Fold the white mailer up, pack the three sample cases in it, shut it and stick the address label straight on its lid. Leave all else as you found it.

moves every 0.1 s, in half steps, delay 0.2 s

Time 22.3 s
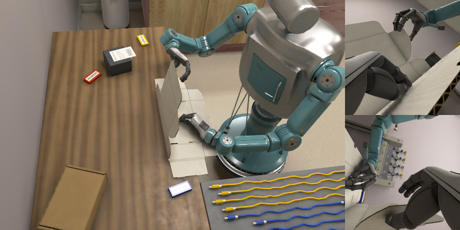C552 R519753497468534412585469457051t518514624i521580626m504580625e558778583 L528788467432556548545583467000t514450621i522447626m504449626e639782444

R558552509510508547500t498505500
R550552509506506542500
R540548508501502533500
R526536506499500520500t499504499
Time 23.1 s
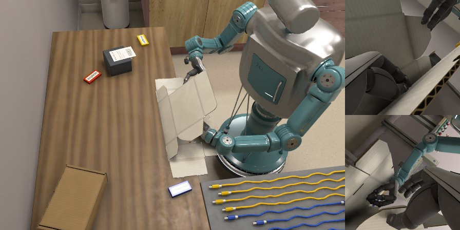C552 R535767500450522416586512451051t515514624i521580626m504580625e582783595 L528788467433556548546583467000t514450621i523447626m504449626e639782444

R434438486496492446500t500502500
R429444487491492445500t500501500
R428452489484496447500t501500500
R424460488480502449500
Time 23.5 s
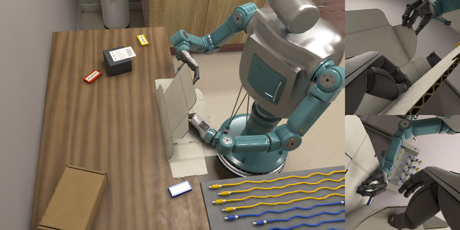C552 R525757498463533413588483456049t514516624i521580626m504580625e566780590 L528788467433556548546583467000t514450621i523447626m504449626e639782444

R419468487480504449500
R423476489482504448500t502500501
R430486490482506448500t502500501
R435496490485510453500t502500501
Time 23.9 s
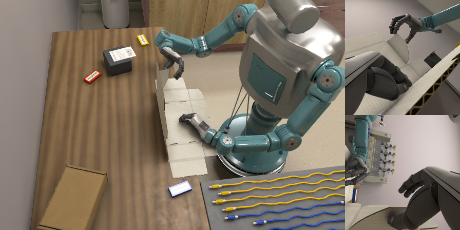C552 R509748496475533409574446461050t514515624i521580626m504580625e555777581 L528788467433556548546583467000t514450621i523447626m504449626e639782444

R441502489491510464500
R442506491498510472500t502500500
R444510489501510474500
R445512490499508476500
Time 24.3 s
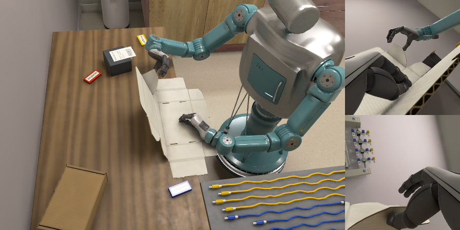C552 R496747494479531407552423463052t515513625i521580626m504580625e551776574 L528788467433556548546583467000t514450621i523447626m504449626e639782444

R450514491498508475500
R456512502501508477500
R463510519507506485500
R471508541514502493500
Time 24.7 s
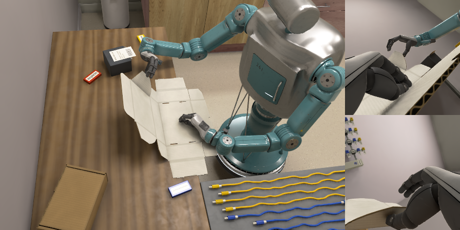C552 R486749493480534408535415461052t516513625i521580626m504580625e547773570 L528788467433556548546583467000t514450621i523447626m504449626e639782444

R479510561520498501500t499501500
R494522563523496507500
R512540547523496509500t499500500
R526558528521496510500
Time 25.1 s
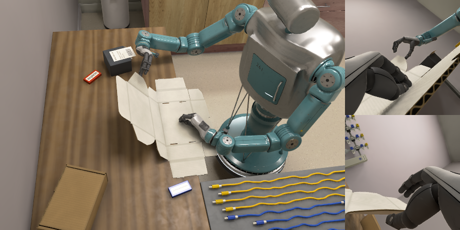C552 R481752504481545413532419451051t516514625i521580626m504580625e543769575 L528788467433556548546583467000t514450621i523447626m504449626e639782444

R535570514519496511500
R540576508519494511500
R545576506518494510500
R533560504513496506500
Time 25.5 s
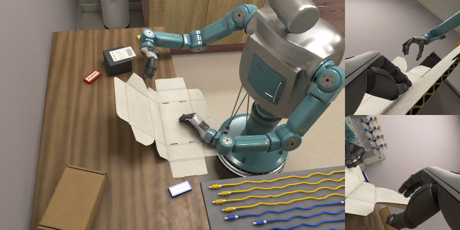C552 R488767510479558421541432439051t515514625i521580626m504580625e549771585 L528788467433556548546583467000t514450621i523447626m504449626e639782444

R514530502507498504500
hold
hold
hold
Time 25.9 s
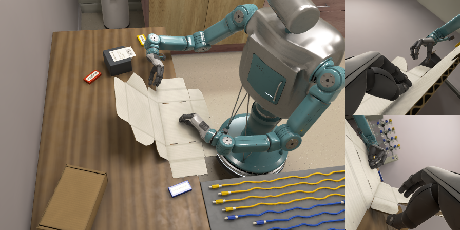C552 R493775510478562425544438436051t515514625i521580626m504580625e553774587 L528788467433556548546583467000t514450621i523447626m504449626e639782444

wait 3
R496502499
hold
R498502499
hold
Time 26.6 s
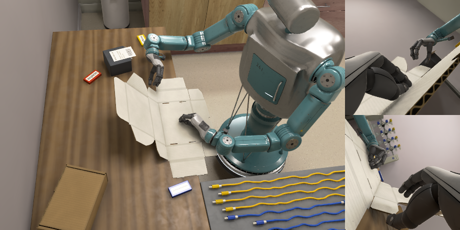C552 R492775510478562425544438436051t515514625i521580626m504580625e552773587 L528788467433556548546583467000t514450621i523447626m504449626e639782444

R498504493500500497500
R493512465501500493500
R489516436502500491500
R501502438502500488500
R519482453503500487500
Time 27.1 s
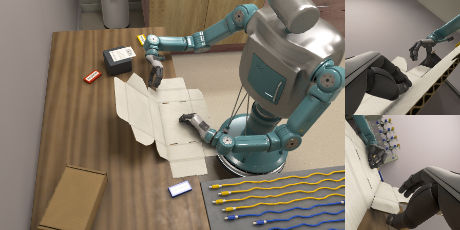C552 R492776507480563425543437436051t515514625i521580626m504580625e551774584 L528788467433556548546583467000t514450621i523447626m504449626e639782444

R538468464505502488500
R551464462509506489500
R551478449515512489500
R543494434518518491500
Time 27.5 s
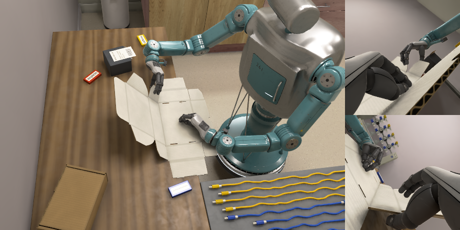C552 R496773496485566427537435434053t515512625i521580626m504580625e550774580 L528788467433556548546583467000t514450621i523447626m504449626e639782444

R525510430518520491500t501502499
R509524434516520490500
R492534441514520493500t502503499
R485536450511516493500
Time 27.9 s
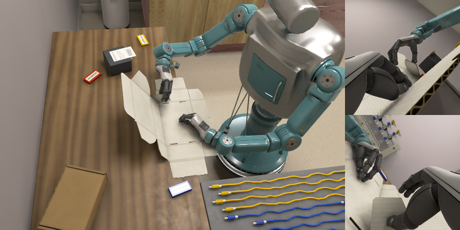C552 R505772484482576438524442422053t514512625i521580626m504580625e551775579 L528788467433556548546583467000t514450621i523447626m504449626e639782444

R488524471507510495500t501502500
R497506495504504498500
R509492523514496496500
R518484547528490492500t500500501
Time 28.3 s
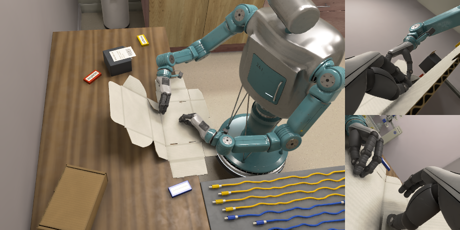C552 R503778474479582447512448415051t516514624i521580626m504580625e550775571 L528788467433556548546583467000t515450621i523447626m504449626e639782444

R509488560533488492500t499499501
R494494563532490490500t499499501
R479488550529494491500t499499500
R473480535526498494500t500499500
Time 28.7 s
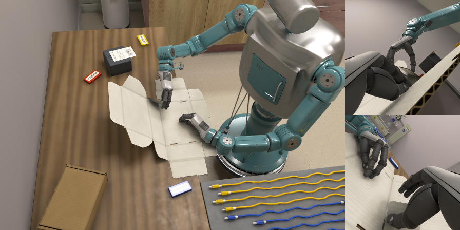C552 R505776485486592463515465408050t516515624i521580626m504580625e542768577 L528788467433556548546583467000t514450621i523447626m504449626e639782444

R479484519517500496500
hold
hold
hold
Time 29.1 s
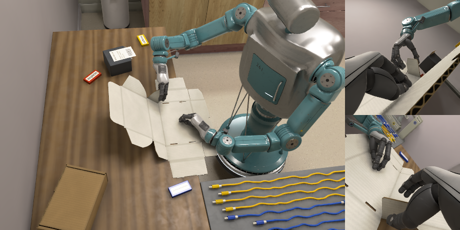C552 R501773492491597477515479404051t515514625i521580626m504580625e537762577 L528788467433556548546583467000t515450621i523447626m504449626e639782444

hold
R551490501506500505500t500495500i500505500m500505501 L516476482489498482500t501506502i498508497m500501499
R598484499512500510500t500491500i500509500m500509501 L530436465479494469500t501519504i500494501m499489501
R604498476519500511500 L525406461475488468500t501531503i500477501m499472502e512444393
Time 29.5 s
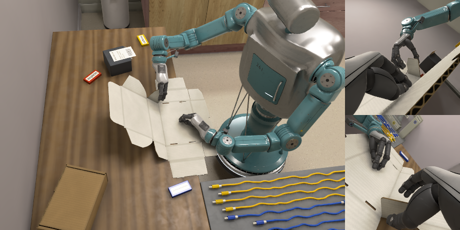C552 R501773492491597477515479404051t515514625i521580626m504580625e537762577 L528788467433556548546583467000t514450621i523447626m504449626e639782444

R581524454523500507500m500505500 L509408465475482468500t501535503i501469500m500471501e484440423
R554558449520500504500 L495430469479482475500t500526500i499475499m501480499
R532580459514500502500t500499500 L494454479486486483500i499486498m501488498
R517574477507500501500 L496478492494492492500
